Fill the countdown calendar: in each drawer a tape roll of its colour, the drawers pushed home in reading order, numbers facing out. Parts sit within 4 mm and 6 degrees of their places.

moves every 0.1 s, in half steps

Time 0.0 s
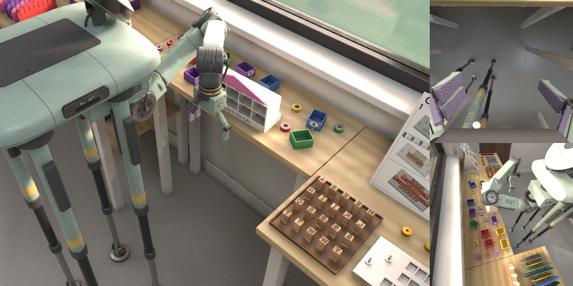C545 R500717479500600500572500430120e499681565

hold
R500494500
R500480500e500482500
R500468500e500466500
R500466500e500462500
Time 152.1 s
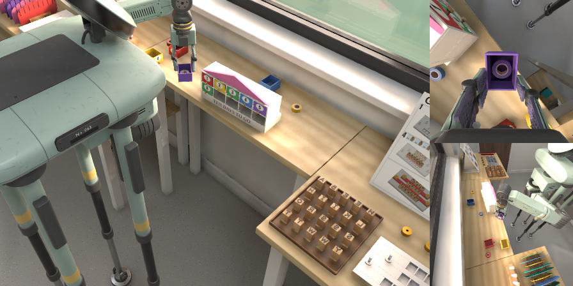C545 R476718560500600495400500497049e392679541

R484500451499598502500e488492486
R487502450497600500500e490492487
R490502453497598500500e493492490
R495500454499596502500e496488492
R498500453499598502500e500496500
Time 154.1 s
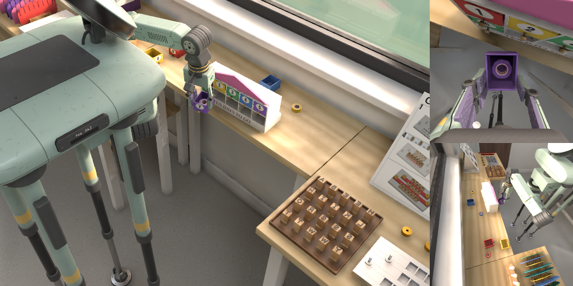C545 R493722515505599511591500458049e414680554

R529508504510534493500
R518504509510516493500
R511502508509504494500
hold
hold
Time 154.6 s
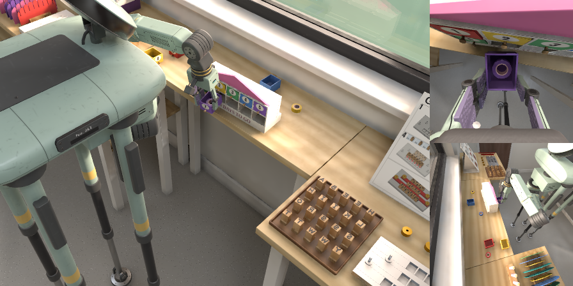C545 R498723517511598517583500444049e418682556

R500500500500500500500
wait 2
R503502502
R506504505
R509506504
R511506506
R512506507
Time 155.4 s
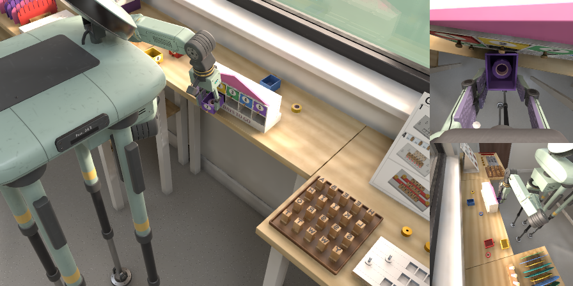C545 R500724518511598517583500444049e419682557

R512504507500502500500
R509500512496508502500
R508496519491512506500e492498497
R511492526488514509500e489484492
R511490526488514509500e501490496
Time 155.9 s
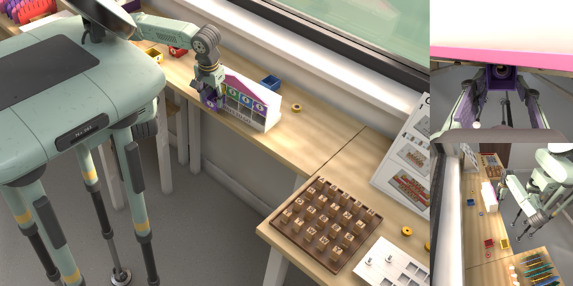C545 R502724522508599511578500438049e419681557

R508494516494510505500
R506496509499504502500
hold
hold
hold
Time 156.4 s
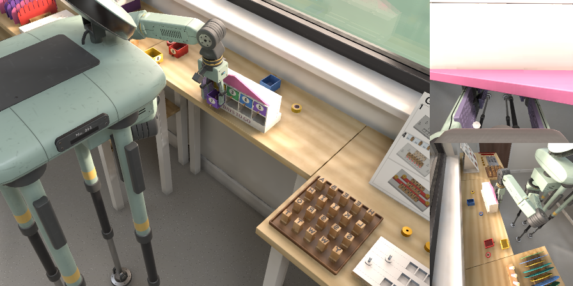C545 R504723525505600507575501434049e420681557

R500498500500500500510
R500498500500500500508
hold
hold
R493500492
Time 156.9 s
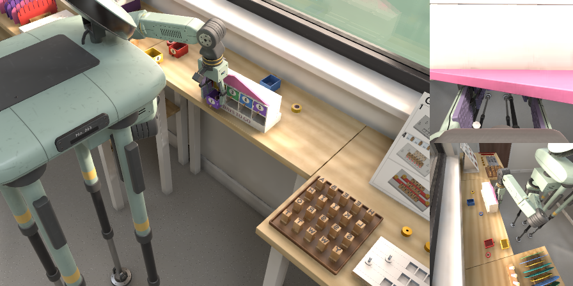C545 R504723524505600507575501434057e420681557

R483500480501500498500
R473500470
R466498462501500498500
R475498464502500497500
R494500468
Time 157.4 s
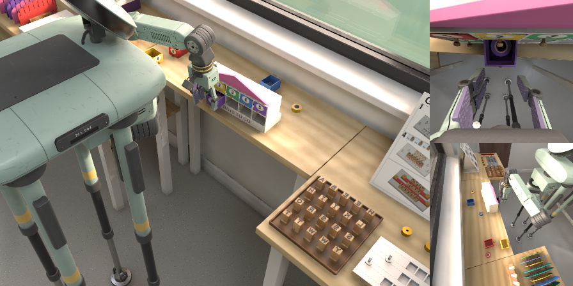C545 R497722516508599509575500434057e416681555

R511500478
R523500490
R526500505
R527500520
R528500529
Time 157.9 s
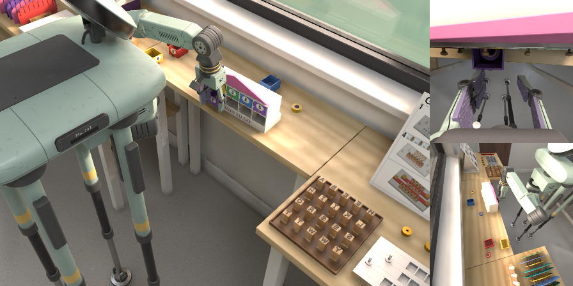C545 R503722516507599509575500434057e422678557

R527500530e508500503
R522500527
R516500519
R510500513501500498500
hold
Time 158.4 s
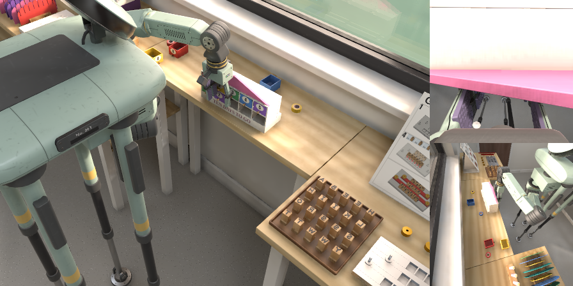C545 R508722522508599509575500434057e424678557

hold
R492500494
R481500488
R462500497
R443500512499500502495
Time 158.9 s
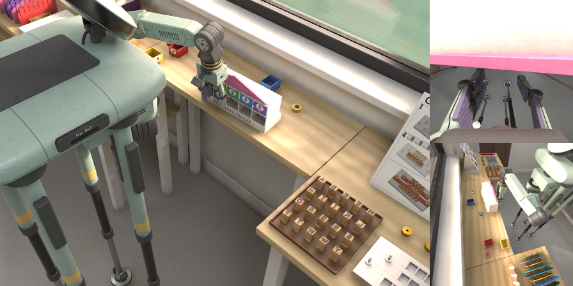C545 R502722521508599509575500434057e420680557

R429500542e404524471
R424500565498500503500e387512450
R423500582e386502435
R426502592498498503500e400496430
R432502597498492503500e426496439
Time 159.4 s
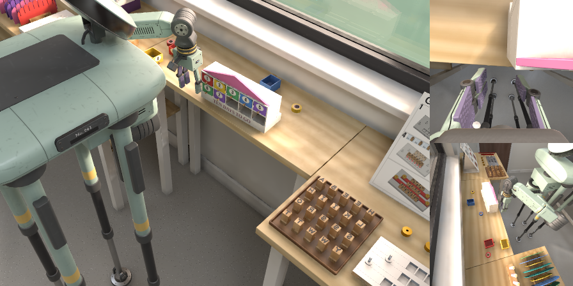C545 R482723541506600507576500435052e392683543

R436500602498486503500e445508456
R440500607498482503500e465500466
R447502608498478503500e478476469
R452500611500474503500e493476482
R458500613500474503500e506490502
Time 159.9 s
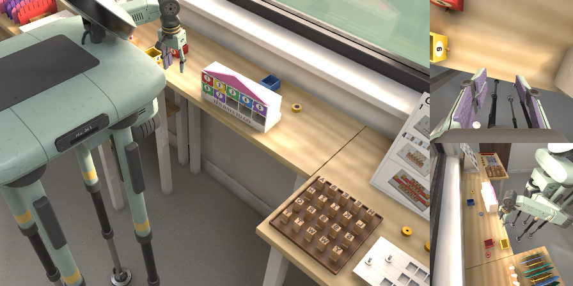C545 R468723567504600504586499449052e383682534

R464500618499474502500
R470500617499474502500
R476500619499472504500
R482502621499472504500
R490502623499474502500
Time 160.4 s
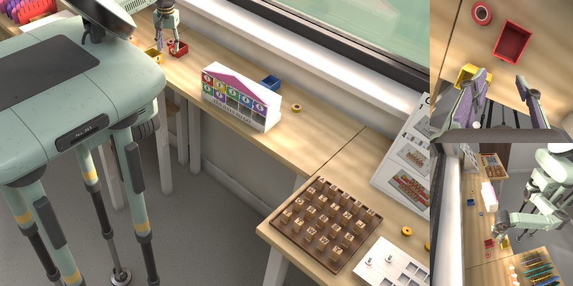C545 R458723603501600501597499475052e391682542

R494500621500476500500
R500500607502478501500
R504500591500480503500
R505500566502486501500
R506500542502492501500
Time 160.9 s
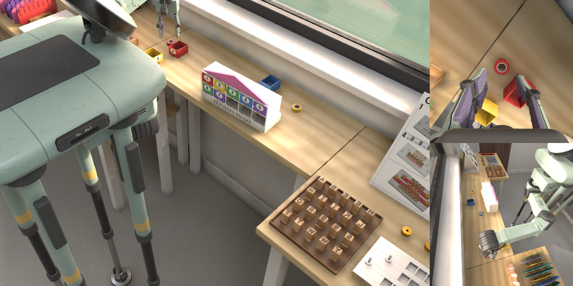C545 R458723627501600499600499492052e409683553

R504498521
hold
hold
hold
R502510501502500501494
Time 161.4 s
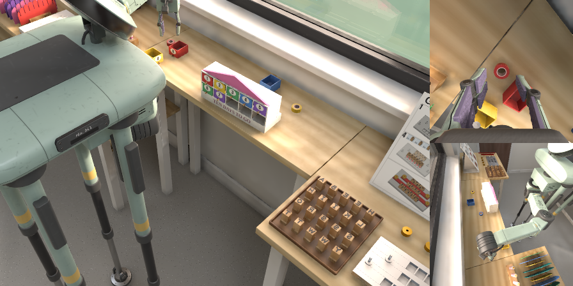C545 R458723629500600500600500492052e411683554

R502524501
R500536500
R500538500
R501532498
R502520501501500498486
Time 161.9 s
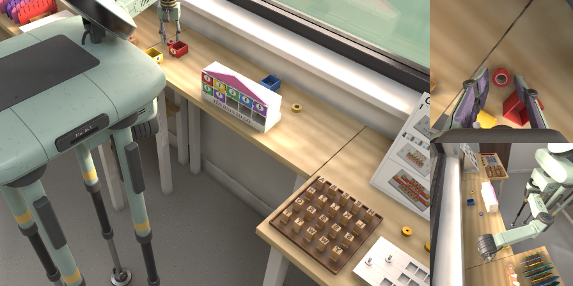C545 R458732629500600500600500492045e409686554

R500508500
hold
R500500500
R500498500
R500488500
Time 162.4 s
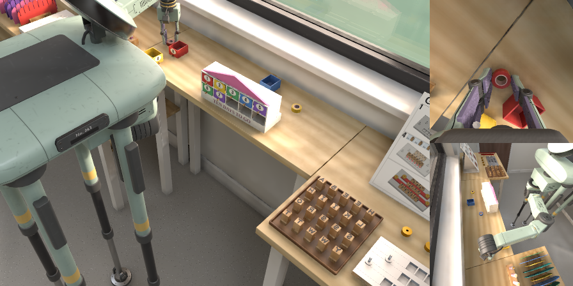C545 R458732629500600500600500492034e409687554

R500474497
R498460489500508500500
R495452476500520500500
R502458457499538502500
R515470444499554502500
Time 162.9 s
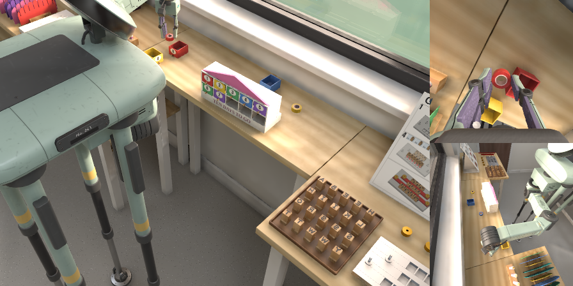C545 R459722621500600500596500471034e406682552

R530484447500562500500
R541496458498560499500
R539502474498544499500
R530502487500526500500
R515500496
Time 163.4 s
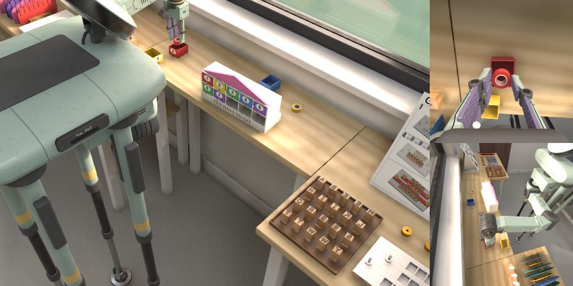C545 R467721613500600501576501435034e405682551

R506500499498502499500
R500500500
hold
hold
R500504500
R500510500
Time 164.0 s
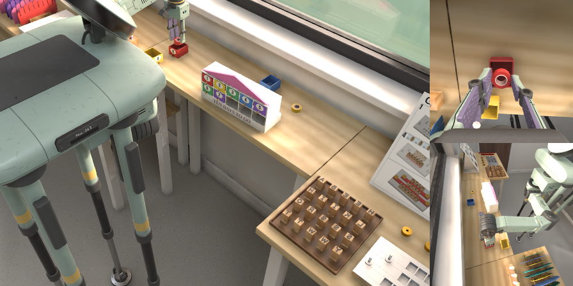C545 R467721613501600500576500435034e405683551

R501516498
R501520498
R500520500
R499514502
R500506500
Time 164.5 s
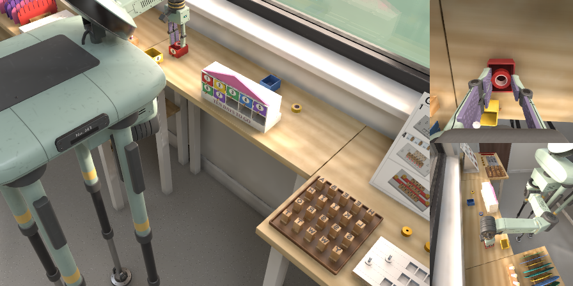C545 R467726613501600500576499435034e404685552

R500502500502500501524
hold
hold
hold
hold
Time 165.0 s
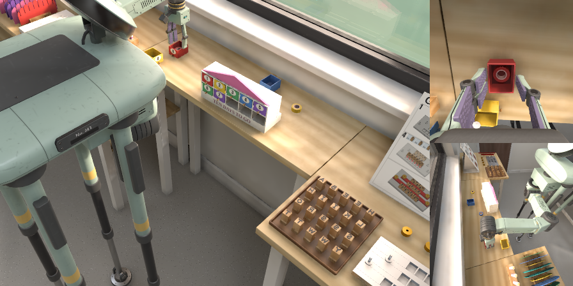C545 R467726613500600501576500435052e404685551

hold
R498500499500500500504
R498500496501500498500
R495500494504500495500
R488504489509500492500
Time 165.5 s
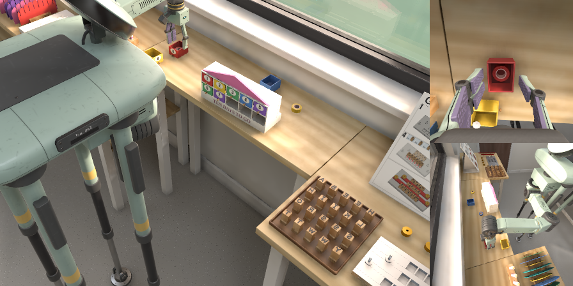C545 R467726613501600501576500435062e402685550

R486508485512500491500
R488516486510498490500
R493522490508500493500
R496520495505500496500
R497514498
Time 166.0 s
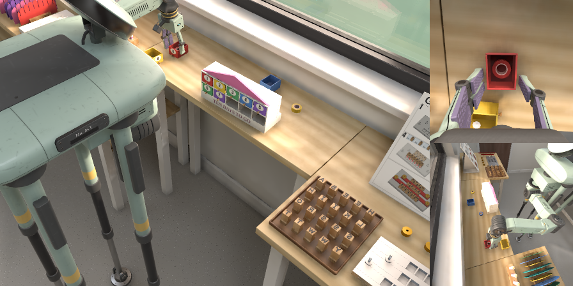C545 R464730609508599510576501435062e393689545

R498506499
hold
R500500500500500500483
hold
hold
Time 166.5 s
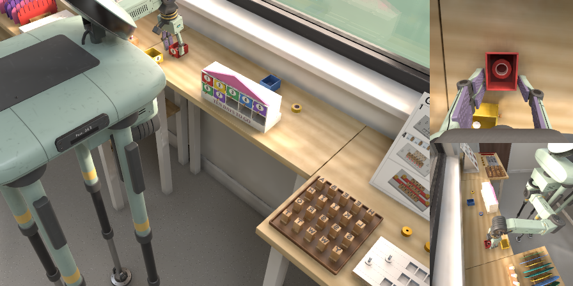C545 R464731609509599511577500436055e392690545

hold
hold
hold
R500500500500500500496
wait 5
R500488500
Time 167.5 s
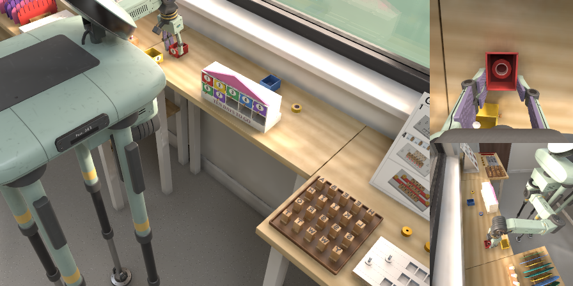C545 R464731609509599511577500436049e392690545

R500476497
R500458490
R498446479
R497444458
R498452436501498498500
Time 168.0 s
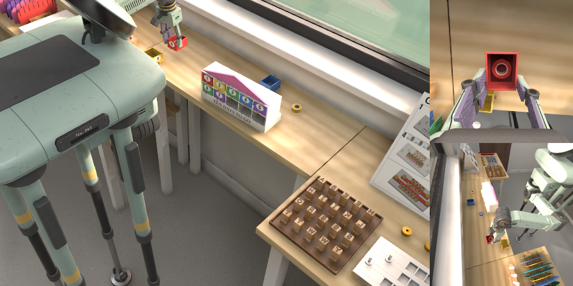C545 R464718602509599511577501436049e391684542

R500462417e469476464
R502468404498498499500e466476459
R507474398498498499500
R510474397498498499500
R514474398498498499500
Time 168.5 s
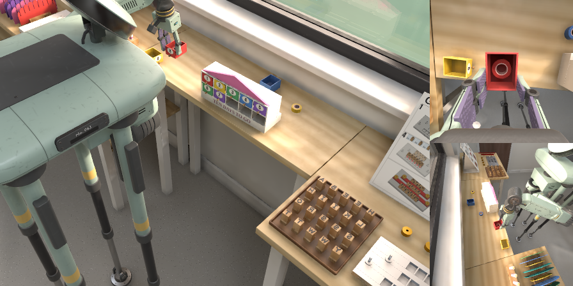C545 R465710576509599513578501438049e382678532

R520474400498498499500
R524474401498498499500e495472476
R529474404497498500500e503464480
R534472405498496499500e510468490
R538474406e521488516
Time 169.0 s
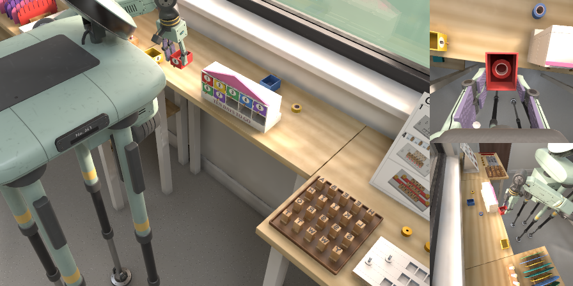C545 R472703551509599514580501440049e381670526

R542480407498498499500e531488528
R546490412e542492541
R551508416498498499500e552500554
R553526420e560502557
R554542425498498499500e570504560
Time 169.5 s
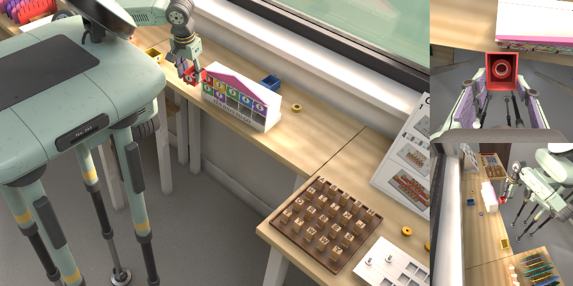C545 R484703527509599514581501442049e394668537

R557552428e572490547
R559556432498498499500e580484543
R558554436500498497500e599500554
R556552445502498497500e611514558
R554548458505498494500e608518546
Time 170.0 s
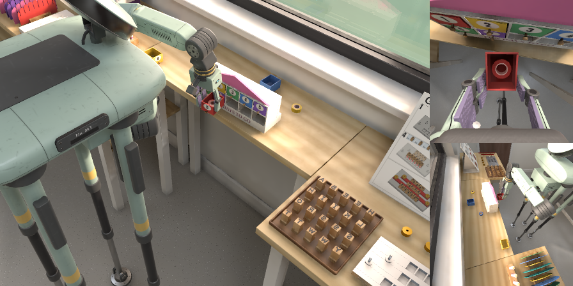C545 R499718509510598516583501444049e420667551

R547534478509498492500e586520535
R536520495510500490500e563522522
R522512504509500492500e530512510
R512506507506500495500e509500502
R506500505504500498500e503498500
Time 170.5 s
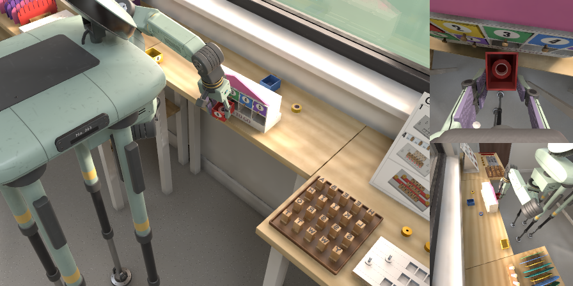C545 R508724507516596524583500444049e434670556

hold
hold
hold
R502502501501500498500
R505504504
R509506504
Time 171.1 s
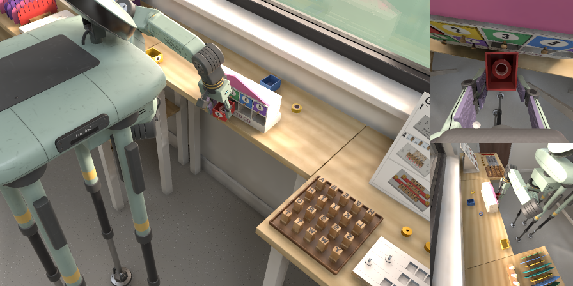C545 R509724508517595525583500444049e434670556

R511506506
R511506506
R512504507498502499500
R510498513496508502500
R507494520491512506500
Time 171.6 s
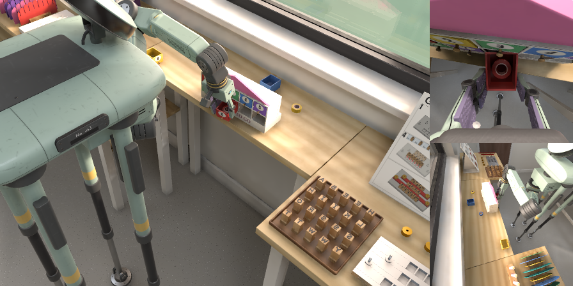C545 R512725510516596523582500442049e435672557

R509492524488514509500
R509492524488514509500
R508494516492510507500
R504496508
hold
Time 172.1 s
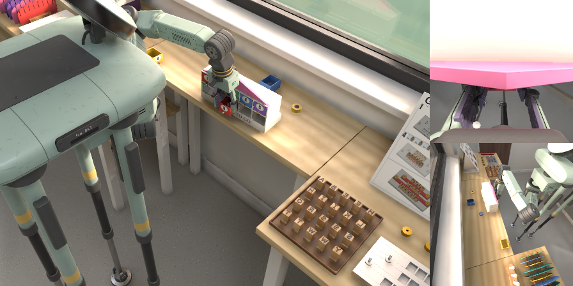C545 R514723515512598513576500435049e434678559

hold
R502500501500500500510
R502498501500500500508
hold
hold
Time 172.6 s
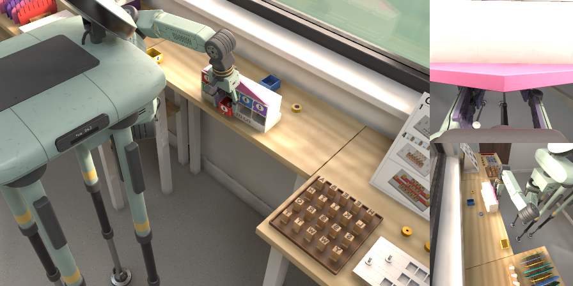C545 R514723515512598513576500435057e434678559

R497502498
R490500487
R480498477
R471498466
R467500460500502500500
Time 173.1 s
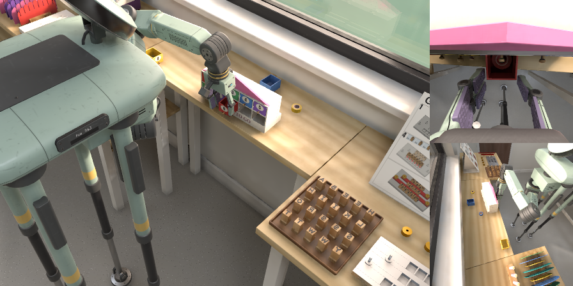C545 R510723510512598513576500435057e433677558

R484500465
R505498474
R519500484
R525500496
R528500513
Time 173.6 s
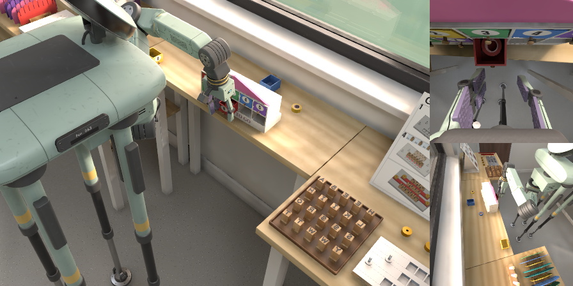C545 R511723504512598514575500434057e438673558

R528500526
R527500530
R526500529
R519500522
R512500514
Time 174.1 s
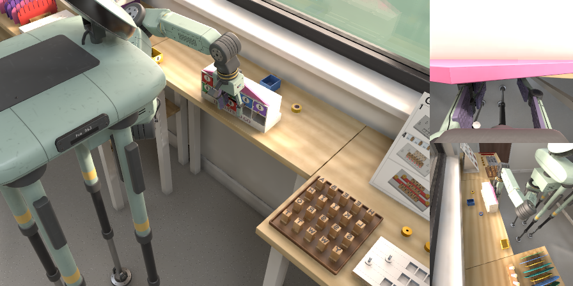C545 R517723511512598513575500434057e440675559

R507500508
hold
hold
R494500491
R491500478e502484494
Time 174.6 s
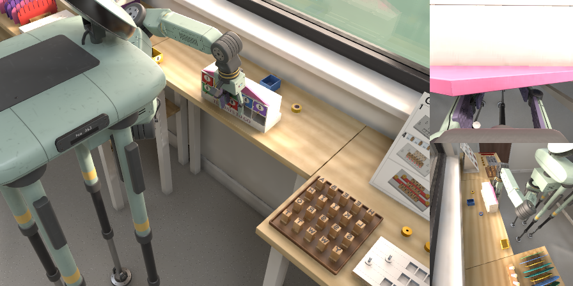C545 R518723512512598513575500434057e441675559

R502500457500498500500
R521500438499494502495e564472491
R546500425498492503500e612488491
R572500421496490502500e644508485
R592500424495488504500e648510473
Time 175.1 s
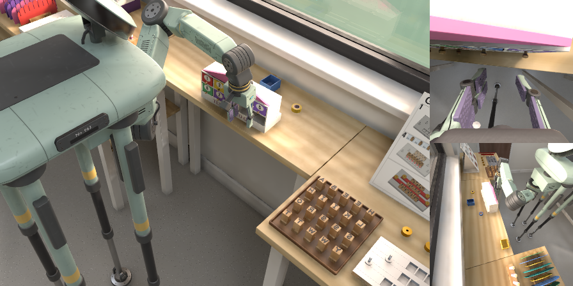C545 R527723494510599513579500439052e464671555

R601500436495488504500e627498458
R608500453493484502500
R610500477493482502500
R609500512492480501500
R601502546492480501500
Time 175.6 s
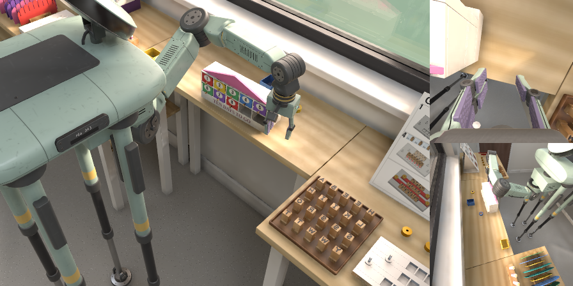C545 R557723485503600508588501452052e491671544

R581502578493482500500
R565500604494484501500
R547500618494484501500
R534502625494486501500
R522502617496490499500
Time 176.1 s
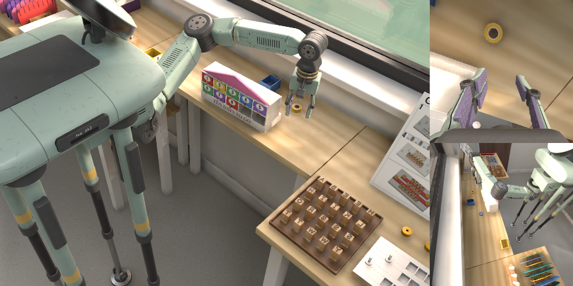C545 R573723511500600502594501466052e492677546

R513500600498492499500
R508500573500494500500
R504500541500496500500
R502500521
hold
